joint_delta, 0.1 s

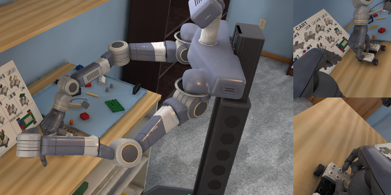R joints -4 79 -94 45 100 -44 -26, 581 143 47, 0 0 -100, 37 93 0, 14, tips 17 27 107, 18 66 108, 7 45 63, -10 43 56, -22 42 51. L joints 42 73 -38 33 90 -101 -67, 583 337 170, -11 -34 -94, -50 83 -24, 96, tips 15 12 123, 21 -106 124, 4 -106 125, -13 -107 122, -28 -104 102. Torso joints 487. Base. Camera 258 1388 1098, -1 -85 -53, -99 -5 11

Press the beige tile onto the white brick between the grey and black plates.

R503504501507498497505500t500500500i500500500m500500500r500500500l500500500 B500500500
